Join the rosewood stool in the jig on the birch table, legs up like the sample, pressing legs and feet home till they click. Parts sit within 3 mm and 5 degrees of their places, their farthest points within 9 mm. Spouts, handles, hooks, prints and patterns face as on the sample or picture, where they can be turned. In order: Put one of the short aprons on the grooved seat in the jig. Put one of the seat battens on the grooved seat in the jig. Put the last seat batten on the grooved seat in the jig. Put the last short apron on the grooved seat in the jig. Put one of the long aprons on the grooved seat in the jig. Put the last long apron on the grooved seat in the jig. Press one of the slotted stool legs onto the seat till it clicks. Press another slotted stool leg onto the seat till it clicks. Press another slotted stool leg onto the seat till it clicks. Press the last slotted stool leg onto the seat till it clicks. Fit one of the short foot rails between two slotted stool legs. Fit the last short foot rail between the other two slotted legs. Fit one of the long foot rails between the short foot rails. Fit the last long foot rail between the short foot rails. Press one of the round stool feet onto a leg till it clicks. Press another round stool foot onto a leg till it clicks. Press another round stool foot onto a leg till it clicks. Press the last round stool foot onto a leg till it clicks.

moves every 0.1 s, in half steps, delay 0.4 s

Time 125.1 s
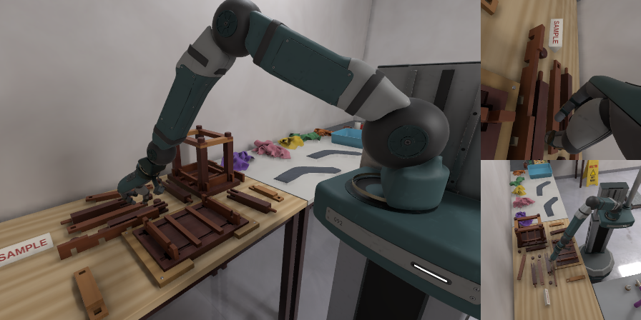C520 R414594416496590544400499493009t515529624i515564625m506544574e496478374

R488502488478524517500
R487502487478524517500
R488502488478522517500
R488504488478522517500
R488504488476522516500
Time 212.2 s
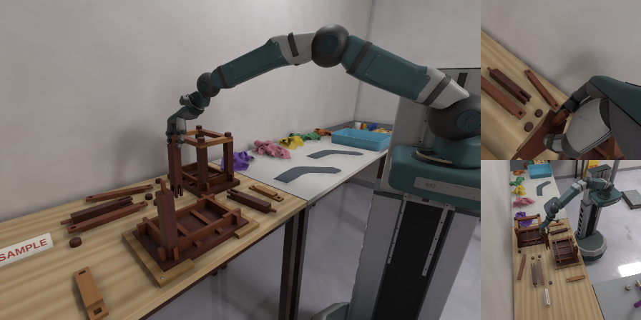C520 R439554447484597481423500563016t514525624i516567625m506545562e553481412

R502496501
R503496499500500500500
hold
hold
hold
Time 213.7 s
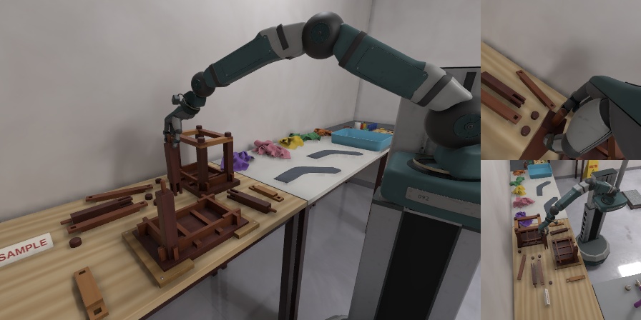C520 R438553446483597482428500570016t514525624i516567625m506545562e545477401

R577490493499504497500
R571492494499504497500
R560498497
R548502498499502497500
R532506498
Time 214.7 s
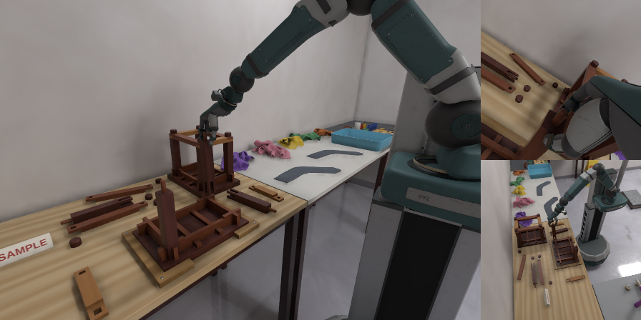C520 R469551444484597483432502573016t514525624i516567625m506545562e564455396

hold
hold
R499498497499502502500
R497498493
R496500488500502504500
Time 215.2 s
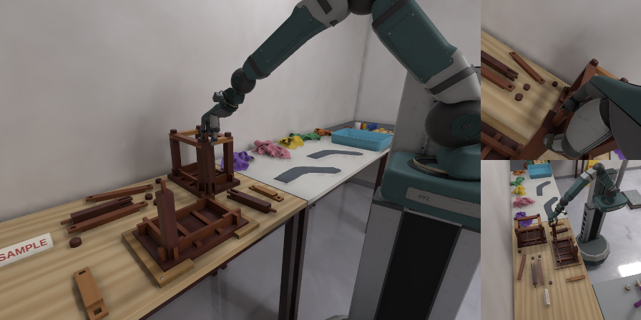C520 R469552444484597483432502574016t514525624i516567625m506545562e565455396

R493500484500502504500
R495500485500500504500
R495500490500500504500
hold
R499500497
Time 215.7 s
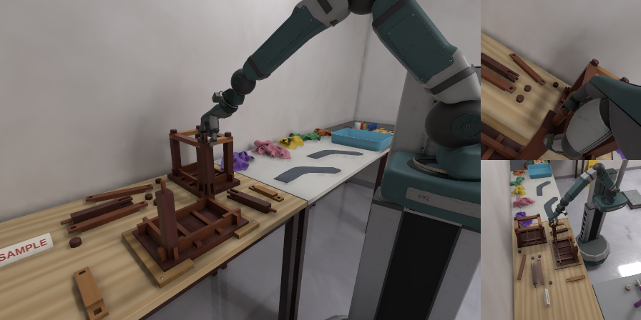C520 R469552443482597483433501574016t514525624i516567625m506545562e565454396

hold
hold
hold
hold
R499500497
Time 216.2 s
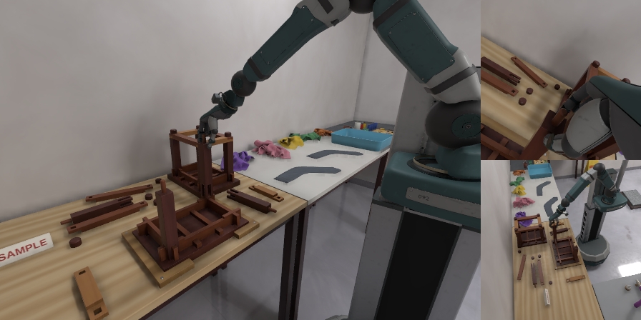C520 R468552441480596483433499575016t514525624i516567625m506545562e565454395

R498500496
R498500496
hold
R498502499
R500504500
R500506500
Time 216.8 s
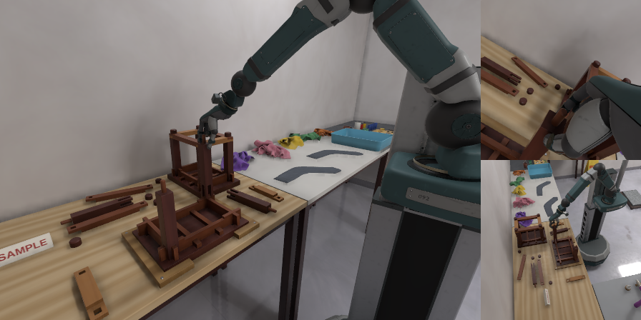C520 R467552440480596483433499574016t514525624i516567625m506545562e565454395

R501506498
R501506498
R500506500
hold
hold
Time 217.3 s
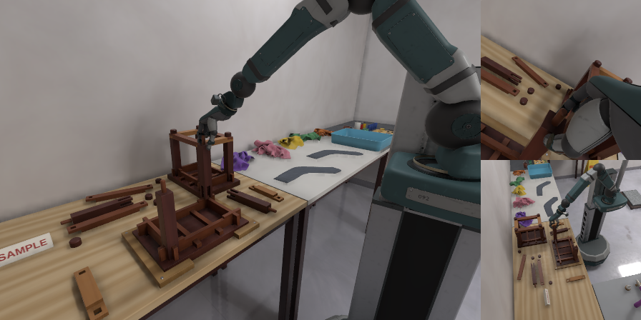C520 R467553440480596483433499574016t514525624i516567625m506545562e564455395

hold
R501502498
R501508498
R501516498
R501524498
R501528498
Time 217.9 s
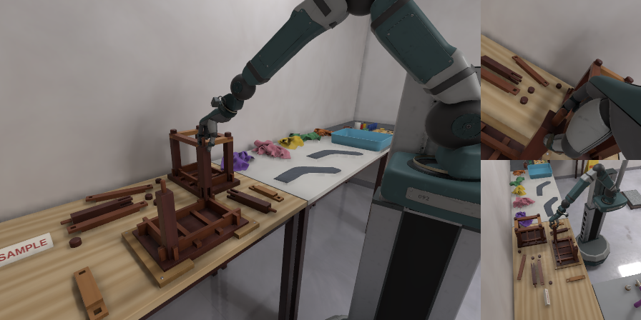C520 R467555440480596483433499574016t514525624i516567625m506545562e563455395

R503526499
R503524499
R502522501
R500520500
R501516498
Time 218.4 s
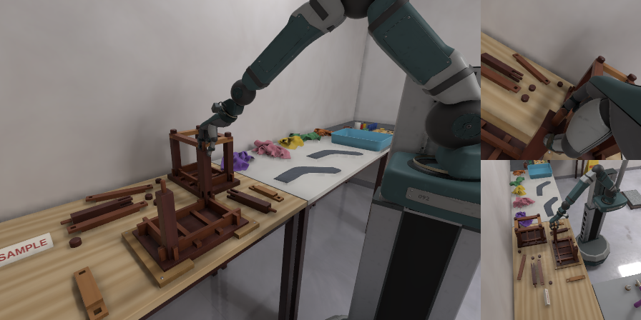C520 R467559440480596483433499574016t514525624i516567625m506545562e562457396

R501514498
hold
R499506502
hold
hold
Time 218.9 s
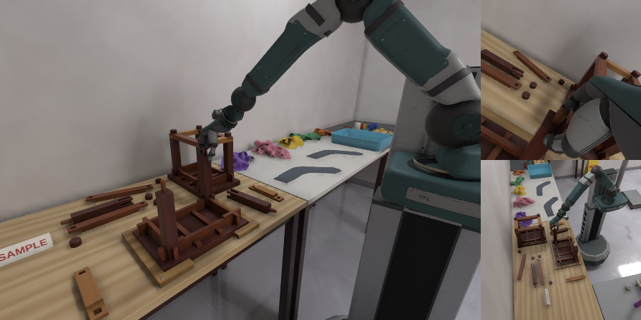C520 R467563440479596483433499574015t514525624i516567625m506545562e560458397

hold
Rt501509498i501492498
Rt500503500i500497500
Rt500499500i500501500
Rt500497500i500503500
Rt500496500i500503500
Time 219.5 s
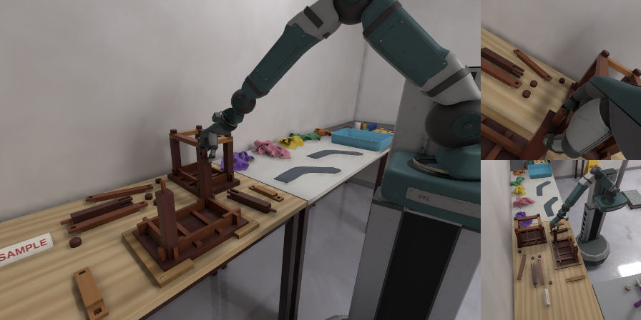C520 R467565440480596483433499574017t514525624i516568625m506545562e559459397

hold
Ri500502500m500499503
Ri500503500m500499507
Rt501499500i499503500m500498507
Rm500499507
Rt501499500m500500505
R500494500m500501504
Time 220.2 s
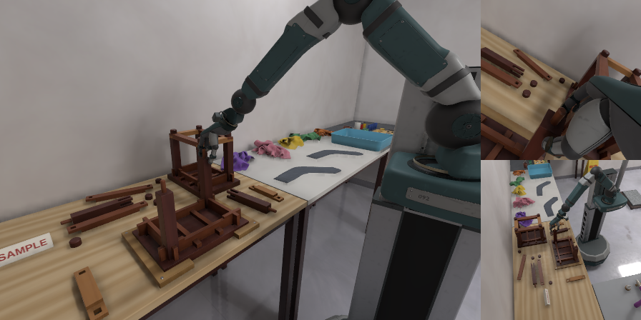C520 R468565440480596483433499574022t514521624i516571625m506544564e559459397

R500488500501498498500
R498484499506490494500
R496484495512480491500
R494486494516474489500
R493488496518470485500t500504500i500496500
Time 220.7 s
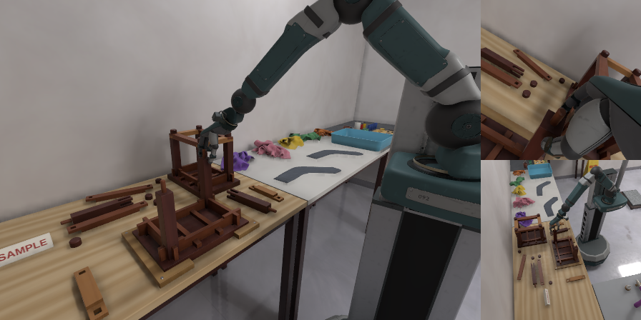C520 R467564440480596483433499574024t515520624i515574625m506543573e560459397

R493490496518468485500
R494492494517470487500t500504500i500496500
R496494495513476489500t500503500i500496500
R498494496510484492500t500503500i500496500
R498496499505492496500t500503500i500496500
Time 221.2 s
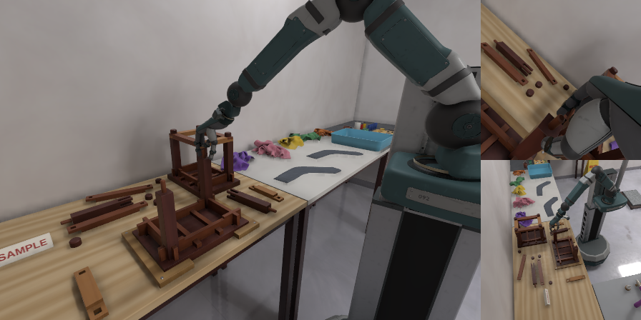C520 R467561439492599492419499559022t515521624i515572625m506544574e560458396

Rt500503500
Ri500497500
Rt500503500i500496500
Rt500504500i500496500
Ri500496500
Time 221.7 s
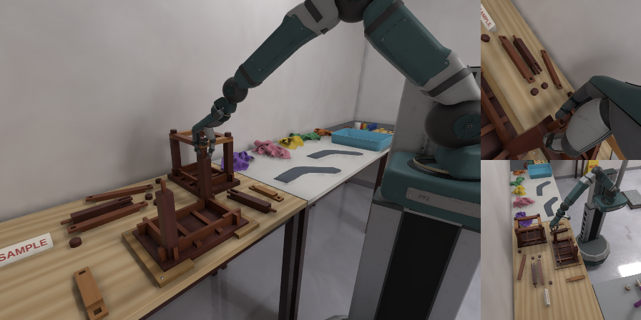C520 R466560439500600500411500545014t515526624i515567625m506544574e559458396

Rt499504500i500495500
Ri500495500
Rt500503500i501495500
Rt500504500i500495500
hold
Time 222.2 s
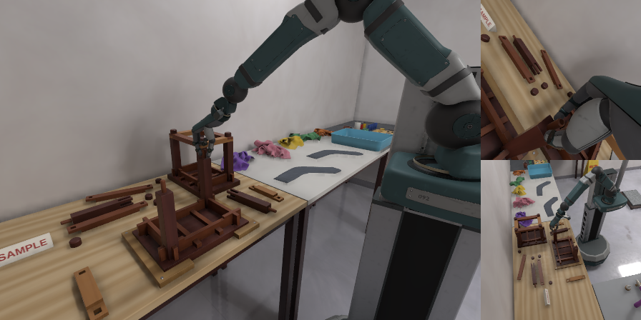C520 R466560439500600500411500546007t516531624i516562625m506544574e559458396

Rt501503499i501496498
Rt501507498i501492497m500500497
Rt501511496i502489495
R500504500m500500497
R501506498t501512496i502489496m500500497
R503512499i502489496m500500497
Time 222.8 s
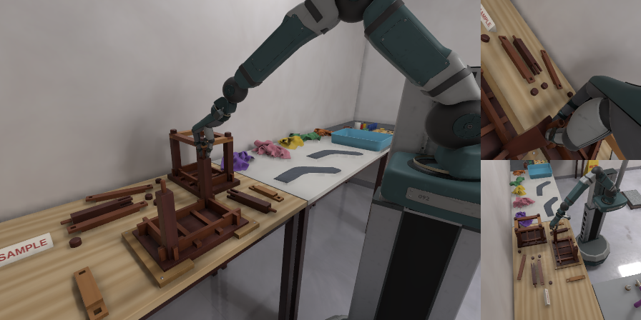C520 R466560439500600500411500546002t515533624i516556626m506544574e559458396

R503520499t501512496i502488496m500500497
R504526498m500500497
R504530498m500500497
R503532495m500500497
R503536495
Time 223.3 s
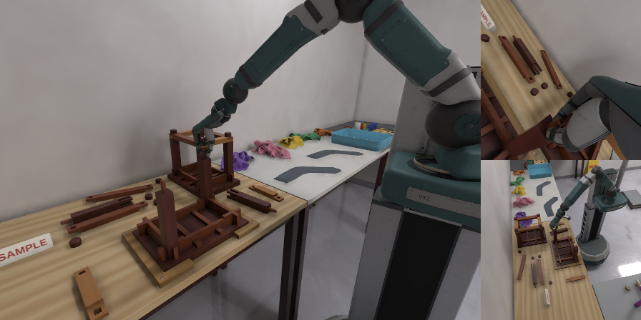C520 R466560439499600500411499546000t515535624i516556625m506544569e559459396

Rm500500497
hold
hold
R501518498
R500504500t502509498i502491497m500501500
R500500500t501503499i501497499
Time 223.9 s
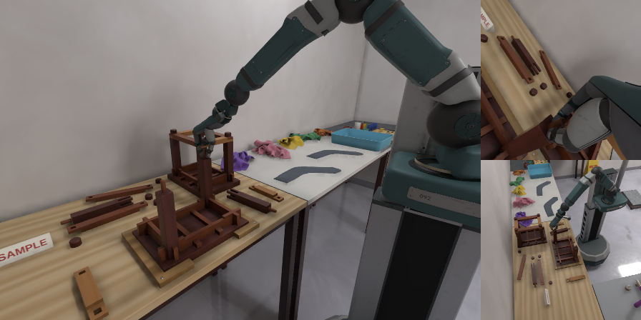C520 R467561439498600501411498546000t514535623i516556625m507544565e559459396

Rt500499500i500501500m500500501
R499502497t500497500i499503500m500499500
Rt500495500i499504500
Rt501490500i499511499m500499504
Rt501493501i499513500
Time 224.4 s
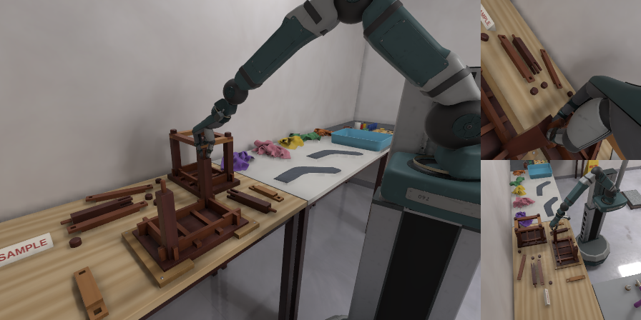C520 R466561440500600500411499546001t514534624i517556625m507545563e559459396

Rt501496501i499513500
R500498500i500503500m500500507
R500490500i500498500
R500480500t500493500i500504501m500500505
R500462493500498500500
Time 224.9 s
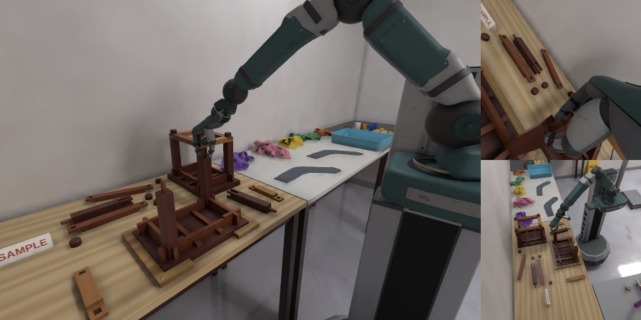C520 R466561439500600500411500546014t514526624i515566625m507543566e559459396

R497450482503494499500i500505500m499500501
R493458461507484500500
R489472444513474501500
R490486435516470500500
R489492437516470500500t501500500
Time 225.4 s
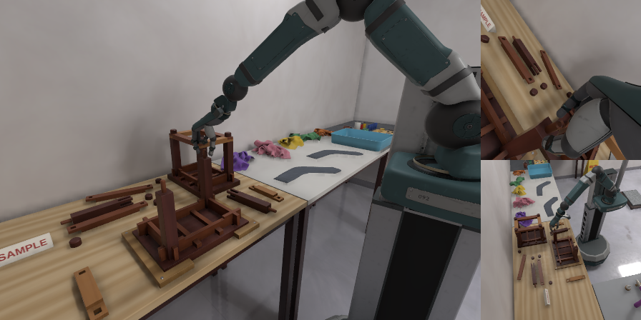C520 R466557439500600500411500545023t515520625i515574626m507543573e560457395

R489496437516470500500
R489498437516470500500
R489498440515472502500
R492500448512478500500
R493498461507484500500
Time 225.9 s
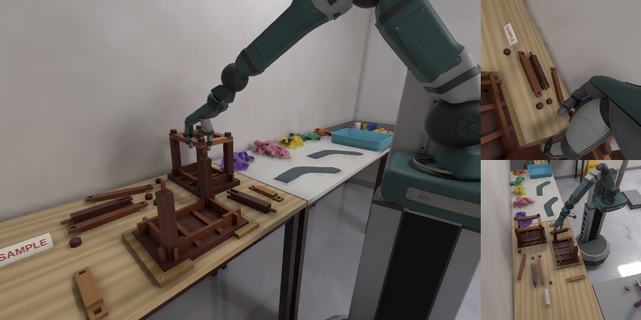C520 R464550426498599511403496525026t515518625i515575625m506543574e564453389

R497500475504490500500
R497500486
R499500495
hold
hold
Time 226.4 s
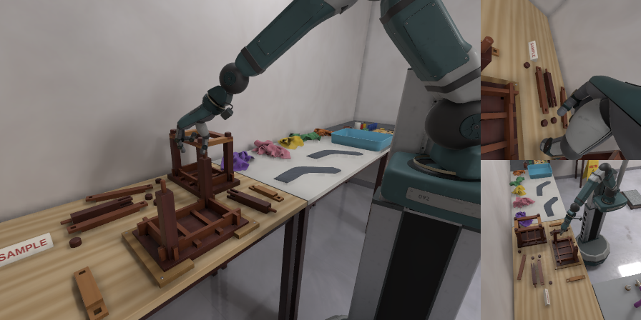C520 R462549414494597522400494503026t515518625i515575625m506543574e564451383

B498500500
B491500500
B480500500
B469500500
B459500500
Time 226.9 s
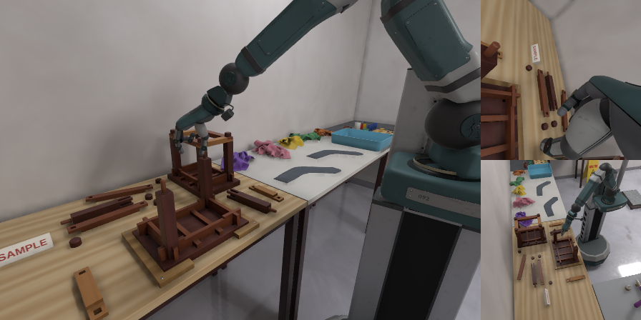C520 R461549412494597523400493501026t515518625i515575625m506543574e564451383

B450500501
B443500501
B437500501
B433500500
B430500501
